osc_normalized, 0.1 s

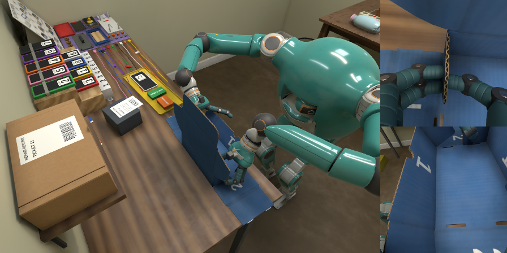R 522 -95 41, -1 83 -56, 100 -4 -7, 126, tips 0 -102 126, 12 102 129, -12 101 130. L 609 91 26, 56 -2 -83, 0 -100 2, 0, tips 0 9 127, 12 -6 129, -12 -6 131. Base. Camera 905 373 739, -35 -57 -75, -84 54 -2

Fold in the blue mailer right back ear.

[0.022, -0.098, -0.010, 0.025, -0.025, -0.029, -1.00, 0.000, 0.000, 0.000, 0.000, 0.000, 0.000, 0.000, 0.000, 0.000, 0.000, 0.000, 0.000, 0.000, 0.000, 0.000, 0.99, 0.000, 0.000, 0.000, 0.000, 0.000, 0.000, 0.000, 0.000, 0.000, 0.000, 0.000, 0.000]
